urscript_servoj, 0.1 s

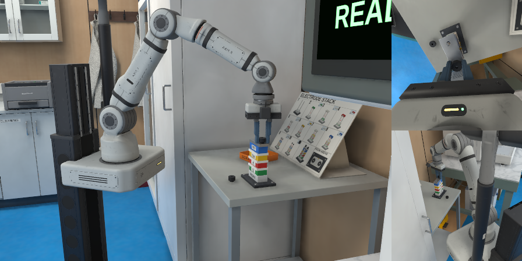R joints 0 27 94 0 59 71, 613 0 158, 0 0 -100, 94 33 0, 24. Torso joints 484. Base. Camera 776 -1106 430, -33 92 -21, 94 34 -2
servoj([-0.0021, 0.4782, 1.6405, -0.0048, 1.0254, 1.2343])
rq_move(200)
set_torso([0.484])
set_base([0.000, 0.000, 0.0000])

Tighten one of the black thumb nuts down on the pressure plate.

servoj([-0.0014, 0.4764, 1.6437, -0.0044, 1.0244, 1.3555])
rq_move(221)
set_base([0.000, 0.000, 0.0005])
